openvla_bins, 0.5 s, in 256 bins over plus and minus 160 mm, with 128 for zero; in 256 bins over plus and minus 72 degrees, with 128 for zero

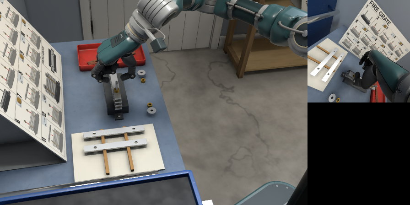R -98 -54 953, -4 69 72, -98 12 -17, 15, tips 17 26 106, 17 68 109, 7 44 74, -10 40 66, -22 39 59. Camera 782, 5 -70 -72

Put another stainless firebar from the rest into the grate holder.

128 128 128 128 128 128 255 126 98 140 133 155 139 128 172 168 128 128 128 128 128 128
